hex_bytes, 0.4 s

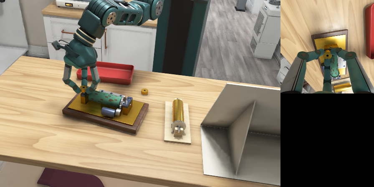R -149 488 685, 0 100 1, 84 0 55, 20, tips 0 -18 153, 16 9 152, -16 9 152. Base. Camera 576, 4 59 81, 100 -6 0

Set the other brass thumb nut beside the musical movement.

A237C67B17EC802AF1F6D8007D480C82B81280E7D5819818800800800
